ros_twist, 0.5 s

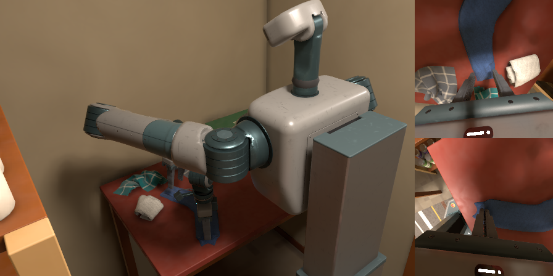R 308 177 20, -3 2 -100, 85 -52 -4, 3. L 596 134 74, 20 7 -98, -35 94 0, 52. Base. Camera -520 660 980, 73 -46 -50, -56 -82 -7

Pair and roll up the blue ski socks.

right_twist: {linear: {x: 0.003, y: -0.002, z: 0.012}, angular: {x: 0.04, y: 0.05, z: 0.00}}
right_gripper: {position: 0.000}
left_twist: {linear: {x: 0.026, y: 0.007, z: 0.057}, angular: {x: -0.03, y: 0.07, z: 0.40}}
left_gripper: {position: 0.052}
cmd_vel: {linear: {x: 0.000, y: 0.000}, angular: {z: 0.000}}
